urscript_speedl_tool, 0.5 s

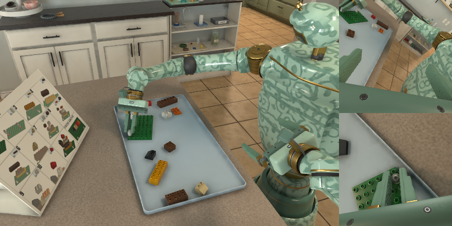R -156 670 855, -14 79 -60, -97 0 23, 15. L 251 461 566, -32 26 91, 83 -40 40, 110. Base. Camera 707, 0 57 82, 100 0 0

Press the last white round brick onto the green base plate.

speedl(in_tool([-0.002, 0.004, -0.002, -0.01, 0.01, 0.01]), a=5) # right
rq_move(255) # right
speedl(in_tool([0.000, 0.000, 0.000, 0.00, 0.00, 0.00]), a=5) # left
rq_move(0) # left
set_base([0.000, 0.000, 0.000])
